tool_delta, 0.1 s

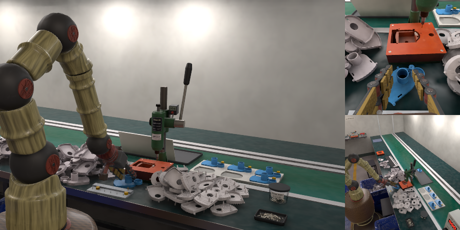R -164 547 1495, 27 65 71, 94 0 -35, 44. Base. Camera 596, 1 20 98, 100 -3 0

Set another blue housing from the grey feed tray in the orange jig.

R500500508500500500500 B500500500
